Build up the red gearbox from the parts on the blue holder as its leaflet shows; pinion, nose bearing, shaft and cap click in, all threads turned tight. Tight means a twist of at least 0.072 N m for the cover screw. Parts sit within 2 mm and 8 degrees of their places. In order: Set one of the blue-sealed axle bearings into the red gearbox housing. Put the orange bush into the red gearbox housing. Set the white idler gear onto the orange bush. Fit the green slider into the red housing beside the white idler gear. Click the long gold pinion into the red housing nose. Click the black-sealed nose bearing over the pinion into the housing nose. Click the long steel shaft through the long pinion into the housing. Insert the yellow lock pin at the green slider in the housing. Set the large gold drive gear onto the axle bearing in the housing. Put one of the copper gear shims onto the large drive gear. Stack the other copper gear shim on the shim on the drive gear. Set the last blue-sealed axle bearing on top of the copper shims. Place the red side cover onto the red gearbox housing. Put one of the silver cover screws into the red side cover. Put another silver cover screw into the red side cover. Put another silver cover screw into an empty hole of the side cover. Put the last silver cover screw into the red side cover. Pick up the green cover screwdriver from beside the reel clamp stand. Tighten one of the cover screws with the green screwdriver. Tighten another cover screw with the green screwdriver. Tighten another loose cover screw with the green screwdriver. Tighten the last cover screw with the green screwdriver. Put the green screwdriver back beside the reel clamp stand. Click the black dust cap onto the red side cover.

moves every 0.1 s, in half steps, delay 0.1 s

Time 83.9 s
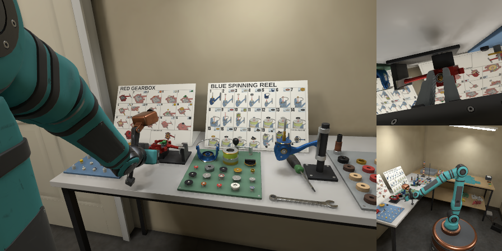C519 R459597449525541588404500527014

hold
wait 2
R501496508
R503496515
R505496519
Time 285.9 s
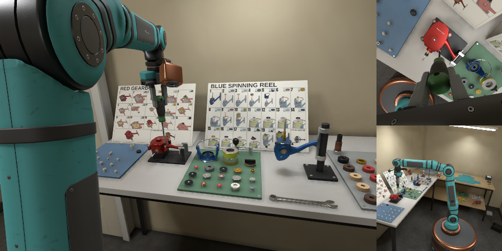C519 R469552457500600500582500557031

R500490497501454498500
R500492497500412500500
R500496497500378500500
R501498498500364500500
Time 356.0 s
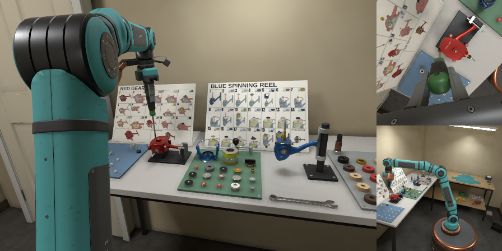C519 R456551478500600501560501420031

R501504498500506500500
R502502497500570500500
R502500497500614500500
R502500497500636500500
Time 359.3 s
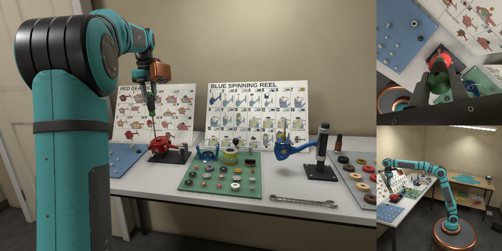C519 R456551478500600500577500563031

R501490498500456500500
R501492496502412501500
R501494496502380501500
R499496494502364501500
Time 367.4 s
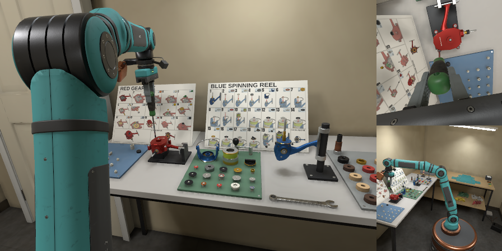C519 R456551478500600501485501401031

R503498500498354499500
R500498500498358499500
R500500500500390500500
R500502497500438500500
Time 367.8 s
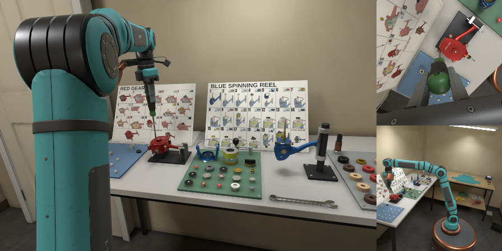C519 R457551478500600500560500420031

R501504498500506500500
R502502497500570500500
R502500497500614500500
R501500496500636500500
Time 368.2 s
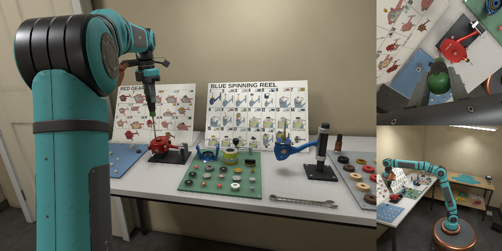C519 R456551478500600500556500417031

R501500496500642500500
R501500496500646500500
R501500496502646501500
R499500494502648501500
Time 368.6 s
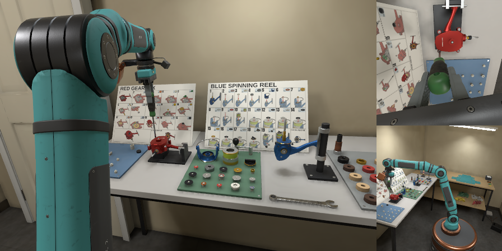C519 R456551478500600500483500402031

R499500494502648501500
R499500494500648500500
R498500496500646500500
R498500496500646500500
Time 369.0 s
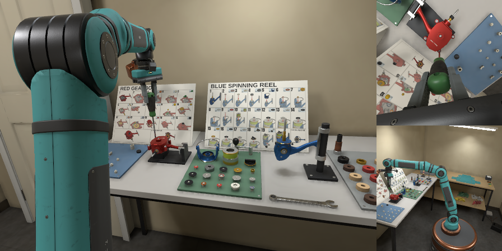C519 R456551477500600500417500445031

R498500496500646500500
R500500497500648500500
R498500499500648500500
R498500499500648500500
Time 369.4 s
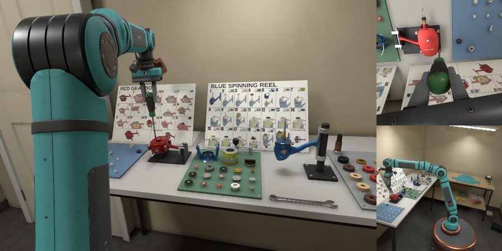C519 R456551477500600500402500521031

R498500499500646500500
R498500499500646500500
R500500500500646500500
R500500500500648500500
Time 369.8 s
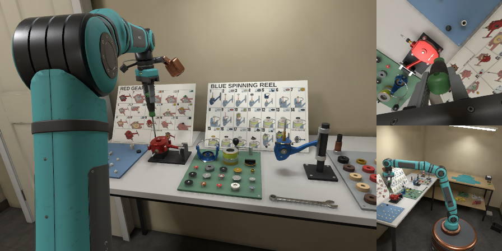C519 R456551478500600500448500585031

R500500500500648500500
R500500500502646501500
R502500501502646501500
R503500500502646501500
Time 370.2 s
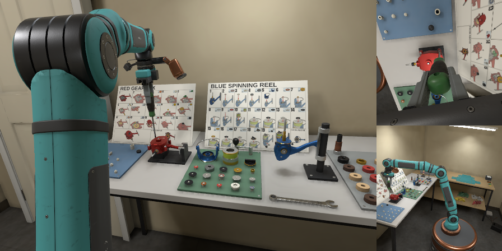C519 R456552478500600500525500597031

R503500500500620500500
R503500500500576500500
hold
hold
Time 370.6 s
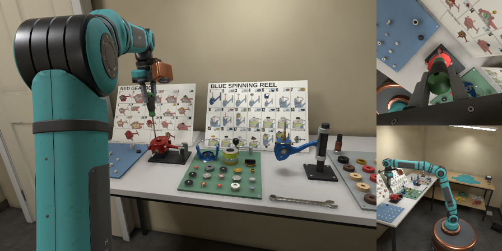C519 R456552478500600500575500566031

hold
hold
hold
R501496498
R501492498502492501500
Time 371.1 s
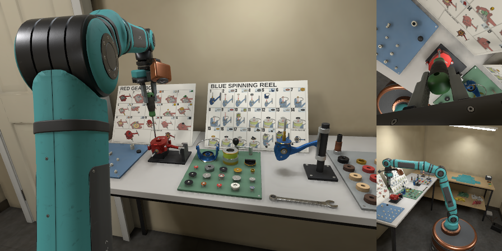C519 R456552478500600500578500563031

R500490497502456501500
R501492496502412501500
R499494494503378500500
R501496496501364498500
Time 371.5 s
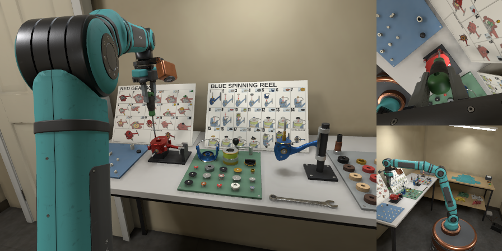C519 R456551478500600500557500582031

R501496496501358498500
R501496496500356500500
R501496496500354500500
R501496496500354500500
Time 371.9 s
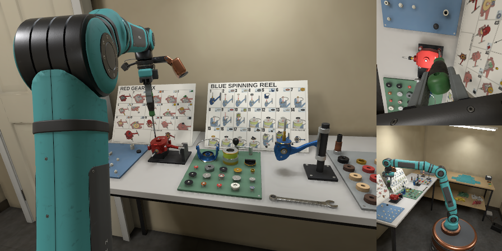C519 R456551478500600500483500599031

R501496496502354501500
R502496494502354501500
R504496495502356501500
R504496495500356500500
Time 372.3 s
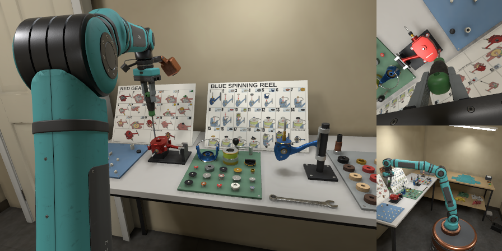C519 R456551478500600500417500556031

R502498497500354500500
R502498497500354500500
R504498498502354501500
R504496498502354501500
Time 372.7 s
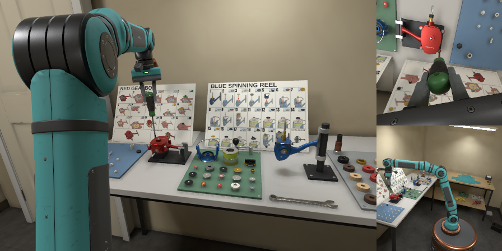C519 R456551477501600500402501479031

R504496498500354500500
R504496498500354500500
R503496500500356500500
R503496500500356500500
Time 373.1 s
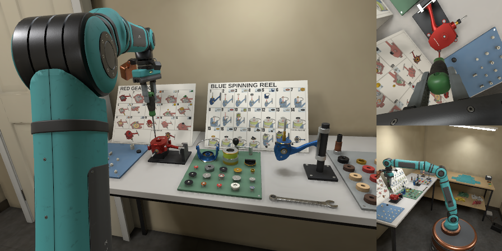C519 R456551477500600501448501415031

R503496500498354499500
R503498500498354499500
R501498498498354499500
R500498500500358500500
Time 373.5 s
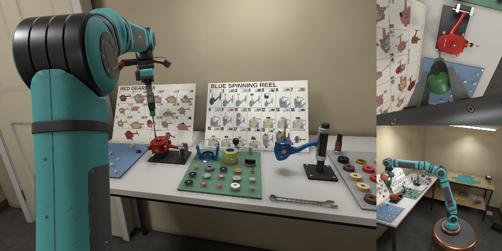C519 R457551478500600501525501403031

R500500500500390500500
R501502498500438500500
R501504498500508500500
R502502497500570500500
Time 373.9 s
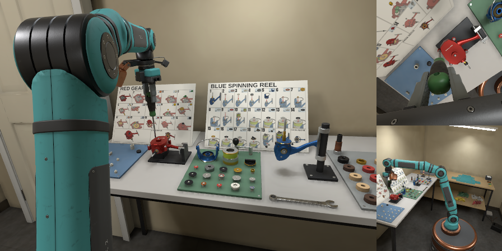C519 R456551478500600500572500430031

R501500496500612500500
R501500496500634500500
R501500496500642500500
R501500496502646501500
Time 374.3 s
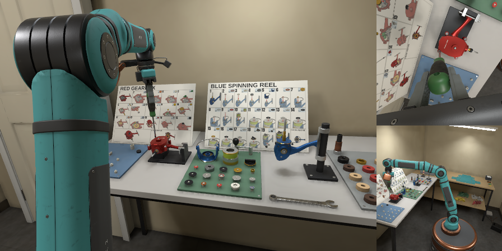C519 R456552478500600500522500403031

R501500496502648501500
R501500496502648501500
R499500494502648501500
R498500496502646501500
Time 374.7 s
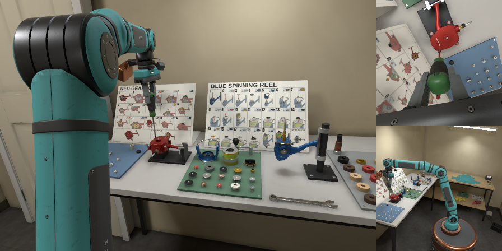C519 R456552478500600500445500416031

R498500496500646500500
R498500496500646500500
R498500499500648500500
R498500499502648501500
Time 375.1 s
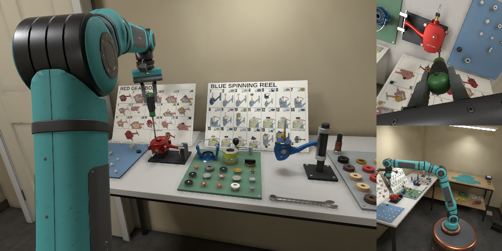C519 R456552477500600500402500481031

R498500499502648501500
R498500499502646501500
R498500499502646501500
R498500499500646500500
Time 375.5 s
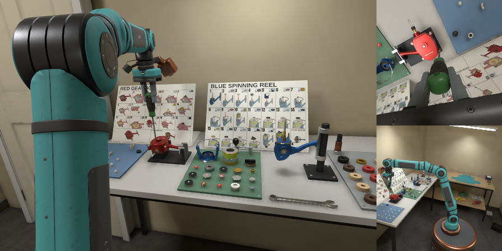C519 R456552477500600500418500558031

R500500500500648500500
R500500500500648500500
R500500500502648501500
R502500501502646501500
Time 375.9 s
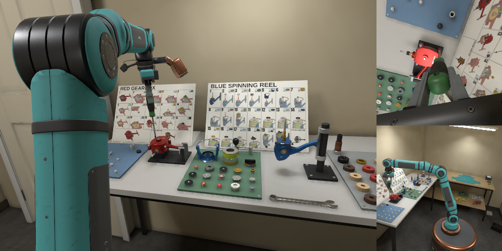C519 R456552478500600500485500599031

R502500501502646501500
R502500501500646500500
R503500500500620500500
R503500500502576501500
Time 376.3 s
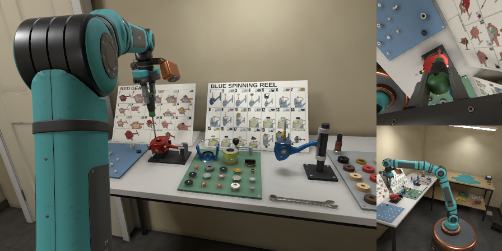C519 R456552478500600500561500580031

hold
R501500498
hold
hold
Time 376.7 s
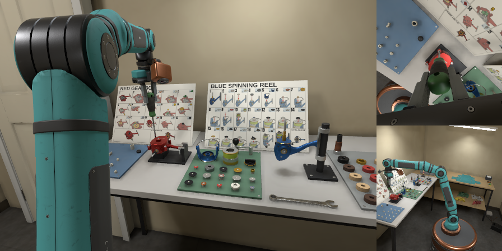C519 R456552478500600500577500564031

hold
R501496498
R501492498500494500500
R500490497500456500500
R500492497500412500500
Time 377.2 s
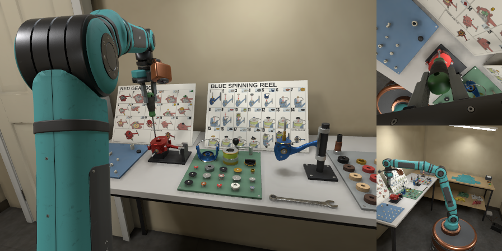C519 R456552478500600500576500565031

R501494496502378501500
R501496496503364500500
R501496496501358498500
R499496494501356498500
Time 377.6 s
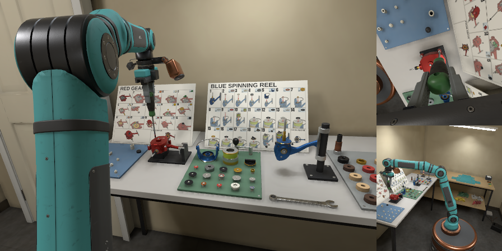C519 R456551478500600500523500597031

R501496496500354500500
R501496496500354500500
R502496494502354501500
R502496494502354501500
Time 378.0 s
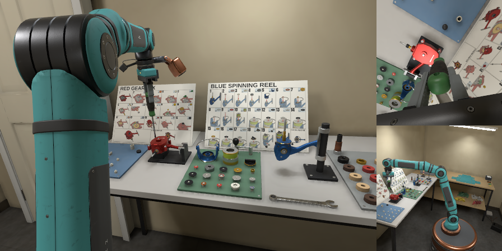C519 R456551478500600500445500584031

R504496495502356501500
R502498497500356500500
R504498498500354500500
R502498497500354500500
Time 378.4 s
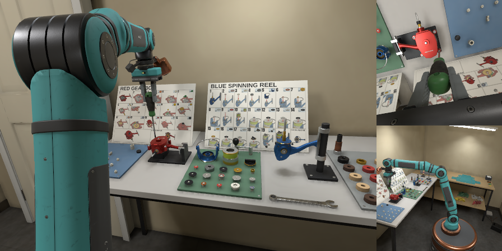C519 R456551477500600500402500519031

R504496498500354500500
R504496498500354500500
R504496498500354500500
R504496498500354500500
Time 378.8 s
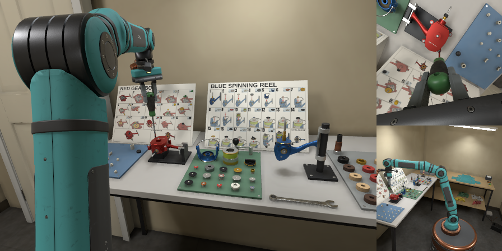C519 R456551477501600500418501442031

R504496498499356502500
R503496500499356502500
R503496500499354502500
R502498501500354500500
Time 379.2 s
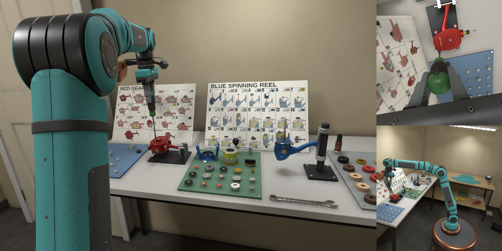C519 R457551478500600500485500401031

R500496500500354500500
R500498500500358500500
R501500498498390499500
R501504498498438499500
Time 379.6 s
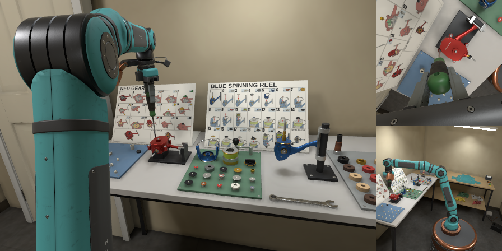C519 R456551478500600501560501420031

R502504497500508500500
R501502496500570500500
R501500496500612500500
R501500496500634500500
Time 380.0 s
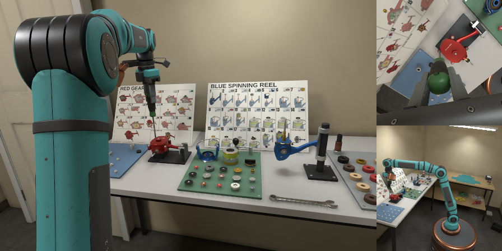C519 R457552478500600500556500417031

R501500496500642500500
R501500496502646501500
R501500496502648501500
R501500496502648501500
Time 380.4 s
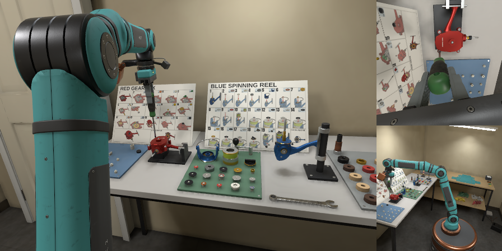C519 R456552478500600500483500402031

R499500494502648501500
R499500494502646501500
R498500496500646500500
R497500498500646500500
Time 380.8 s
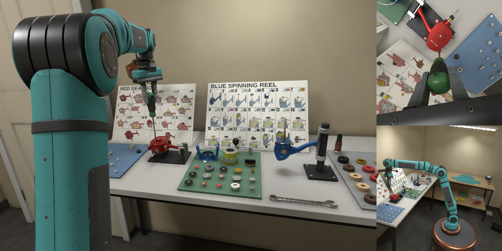C519 R456552477500600500417500444031

R498500499500648500500
R498500499502648501500
R498500499502648501500
R498500499502646501500
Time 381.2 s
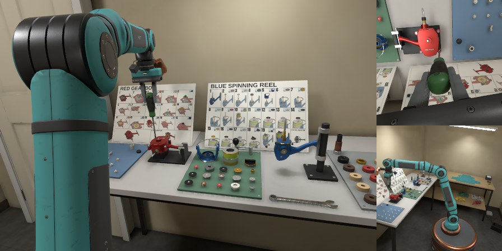C519 R456552477500600500402500521031

R498500499500646500500
R498500499500646500500
R500500500500648500500
R500500500502648501500
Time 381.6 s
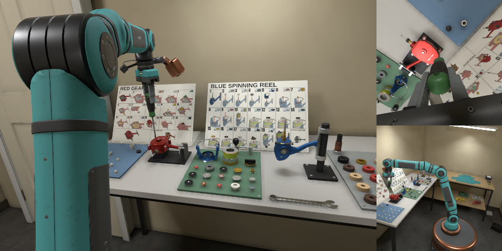C519 R456552478500600500447500585031

R500500500502648501500
R502500501500646500500
R502500501500646500500
R502500501500646500500
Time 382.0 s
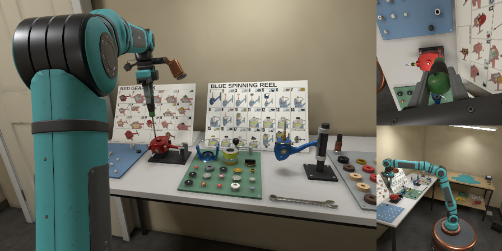C519 R456552478500600500525500597031

R503500500502620501500
R503500500502576501500
hold
R501500498
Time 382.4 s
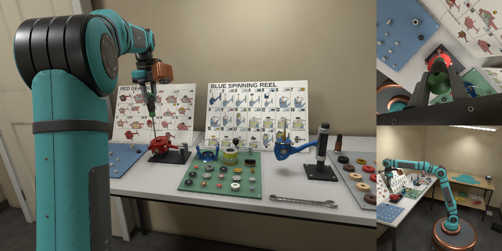C519 R456552478500600500575500566031

hold
hold
hold
R501496498
R501492498500494500500
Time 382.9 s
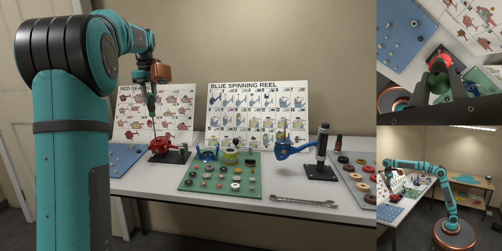C519 R456552478500600500577500563031

R500490497500456500500
R500492497500414500500
R501494496503378500500
R501496496501364498500
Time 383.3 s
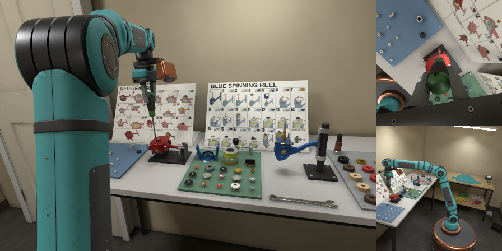C519 R456551478500600500557500582031

R501496496501358498500
R499496494500356500500
R501496496500354500500
R501496496500354500500
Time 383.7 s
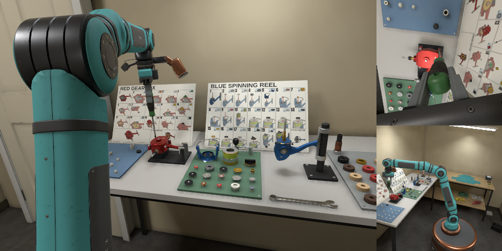C519 R456551478500600500483500599031

R501496496502354501500
R502496494502354501500
R504496495502354501500
R504498495500354500500
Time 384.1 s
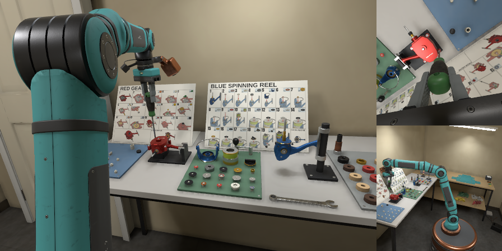C519 R456551477500600500417500556031

R502498497500356500500
R502498497500356500500
R504496498500354500500
R504496498500354500500
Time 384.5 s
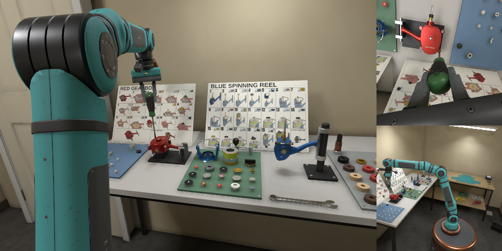C519 R456551477501600500402501479031

R504496498500354500500
R504496498499354502500
R504496498499354502500
R503496500499356502500
